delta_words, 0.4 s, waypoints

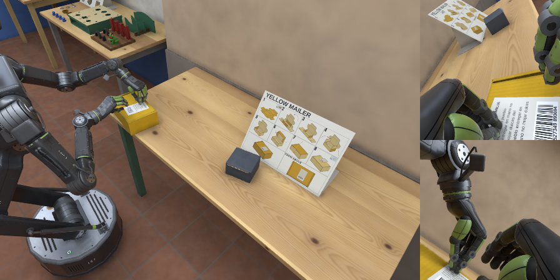R -437 867 1162, 58 56 60, 38 -83 41, 16, tips 15 31 124, 21 62 125, 4 63 126, -12 63 122, -28 65 109. L -373 909 1252, 13 98 -16, -90 19 40, 0, tips 15 -44 123, 22 -51 126, 4 -48 124, -13 -51 121, -27 -53 109. Base. Camera 1808, 0 69 72, 100 0 0

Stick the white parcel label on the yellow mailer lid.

R right 30 down 2 near 10 tipnear 6 ccw 15 tipleft 6 open 1t500500500i500500500 L down 3 tipaway 0t502487495i498510496m500502499r500499500l500500500 B500500500
